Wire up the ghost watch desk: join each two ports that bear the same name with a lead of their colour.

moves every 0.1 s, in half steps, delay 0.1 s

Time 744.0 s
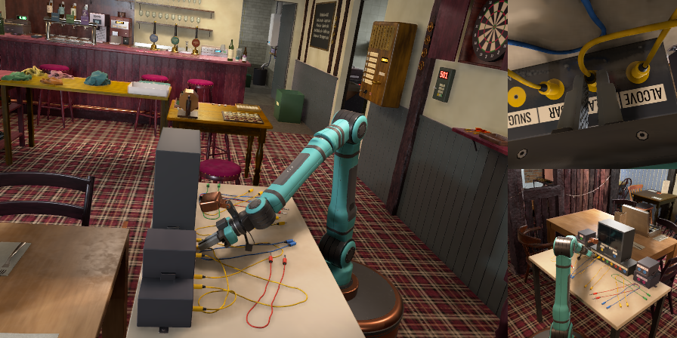C519 R475689570419558490513500401010

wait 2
R490496500500502502500
R484496499
R481496498501504504500
R484496499499502504500
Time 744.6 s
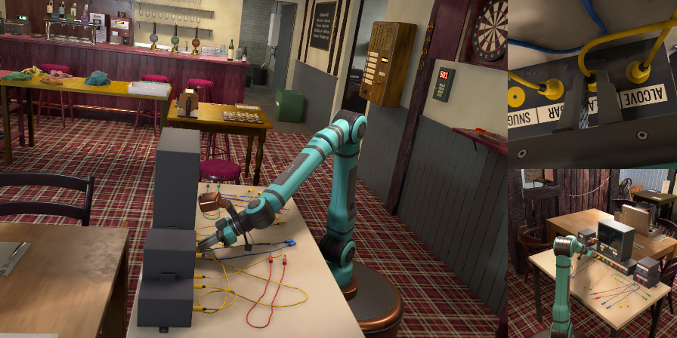C519 R474689570419558490512500401010

hold
hold
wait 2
R498496500500500502500
R506496501500500500500
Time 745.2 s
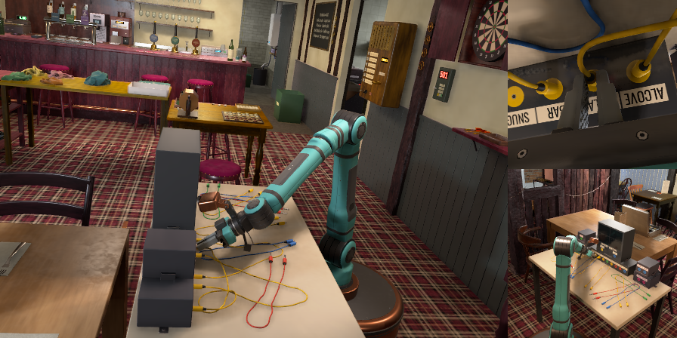C519 R474689570419558491512500401010

R509496502
hold
hold
hold
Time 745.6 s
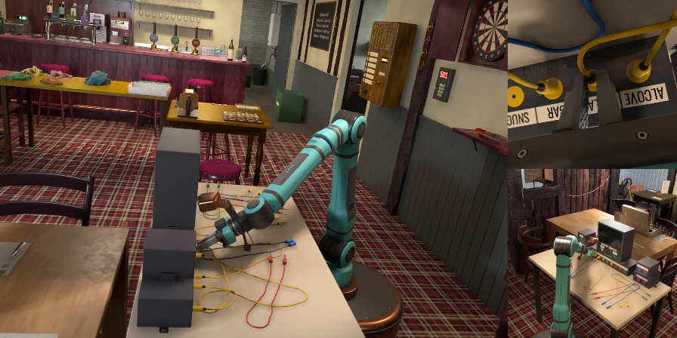C519 R474689570419558491512500401010

R505496503500500500533
R503496503
hold
R500494502
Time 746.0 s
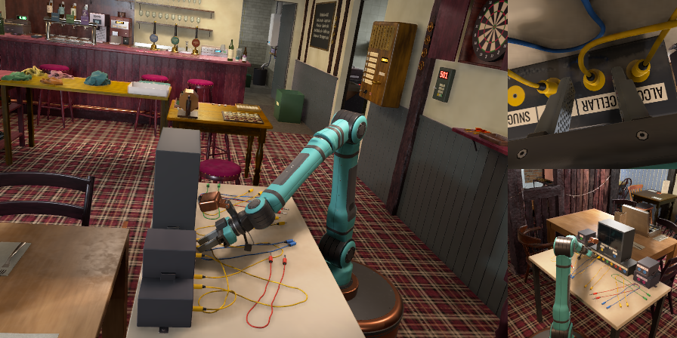C519 R474689570419558490512500401043

R514482507500504498500
R528464515501508494500
R543452530501520487500
R553450546500530482500
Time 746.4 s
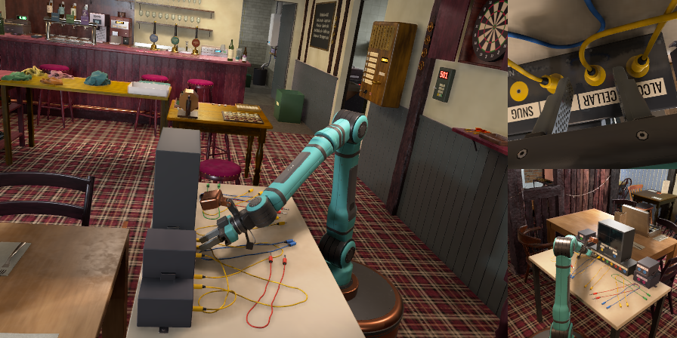C519 R476686571420559492510500400043

R560462559500542480500
R565474566498548482500
R568484571499552486500
R571492573500554490500
